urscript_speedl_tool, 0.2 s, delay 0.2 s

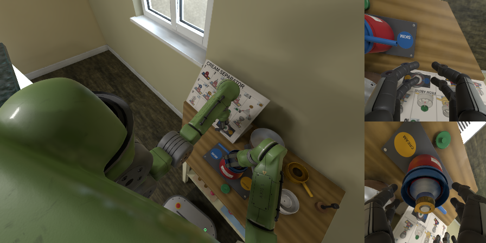R 270 682 237, -3 97 24, -99 0 -12, 112, tips 19 -65 147, 18 63 147, -18 64 147, -18 -65 147. L 178 659 426, 0 100 1, -75 -1 66, 24, tips 19 20 146, 18 -20 147, -18 -20 146, -18 20 147. Base. Camera 1591, 0 83 56, 100 0 0

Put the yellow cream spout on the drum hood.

speedl(in_tool([-0.011, -0.125, -0.133, 0.05, 0.03, 0.23]), a=5) # right
rq_move(26) # right
set_thumb([0.000, 0.000, 0.000]) # right
set_index([0.000, 0.005, -0.001]) # right
set_middle([0.000, 0.000, 0.000]) # right
set_ring([0.000, 0.000, 0.000]) # right
speedl(in_tool([0.000, 0.000, 0.000, 0.00, 0.00, 0.00]), a=5) # left
rq_move(206) # left
set_thumb([0.000, 0.000, 0.000]) # left
set_index([0.000, 0.000, 0.000]) # left
set_middle([0.000, 0.000, 0.000]) # left
set_ring([0.000, 0.000, 0.000]) # left
set_base([0.000, 0.000, 0.00])
